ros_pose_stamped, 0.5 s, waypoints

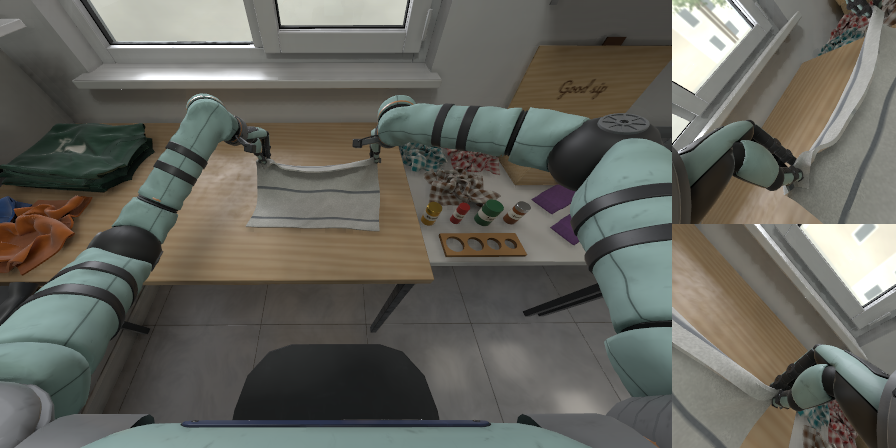R 652 -110 965, 6 0 -100, 100 0 6, 0, tips 6 31 105, 19 38 104, 4 46 107. L 653 202 965, 5 -2 -100, -92 38 -6, 1, tips 15 -27 105, 19 -42 106, 3 -40 105. Base. Head 0 49. Camera 125 0 1381, 58 0 -82, 0 -100 0
right_pose: {position: {x: 0.6524, y: -0.1097, z: 0.9651}, orientation: {x: 0.707, y: 0.707, z: 0.021, w: 0.021}}
right_gripper: {position: 0.0000}
right_thumb: {thumb_x: 0.0063, thumb_y: 0.0309, thumb_z: 0.1051}
right_index: {index_x: 0.0187, index_y: 0.0380, index_z: 0.1041}
right_middle: {middle_x: 0.0036, middle_y: 0.0458, middle_z: 0.1069}
left_pose: {position: {x: 0.6527, y: 0.2018, z: 0.9646}, orientation: {x: -0.557, y: 0.830, z: -0.025, w: 0.016}}
left_gripper: {position: 0.0012}
left_thumb: {thumb_x: 0.0153, thumb_y: -0.0273, thumb_z: 0.1054}
left_index: {index_x: 0.0185, index_y: -0.0421, index_z: 0.1055}
left_middle: {middle_x: 0.0030, middle_y: -0.0400, middle_z: 0.1054}
base: {forward: 0.0000, left: 0.0000, turn_left: 0.000}
head: {pan: -0.001, tilt: 0.851}

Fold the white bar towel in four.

right_pose: {position: {x: 0.6887, y: -0.1095, z: 0.9640}, orientation: {x: 0.707, y: 0.707, z: 0.025, w: 0.024}}
right_thumb: {thumb_x: 0.0140, thumb_y: 0.0530, thumb_z: 0.0970}
right_index: {index_x: 0.0155, index_y: 0.0270, index_z: 0.0984}
right_middle: {middle_x: 0.0039, middle_y: 0.0357, middle_z: 0.1016}
left_pose: {position: {x: 0.6887, y: 0.2018, z: 0.9640}, orientation: {x: -0.558, y: 0.829, z: -0.027, w: 0.022}}
left_gripper: {position: 0.0000}
left_thumb: {thumb_x: 0.0150, thumb_y: -0.0492, thumb_z: 0.0974}
left_index: {index_x: 0.0160, index_y: -0.0269, index_z: 0.0985}
left_middle: {middle_x: 0.0038, middle_y: -0.0344, middle_z: 0.1024}
base: {forward: 0.0000, left: -0.0001, turn_left: 0.000}
head: {pan: -0.003, tilt: 0.851}
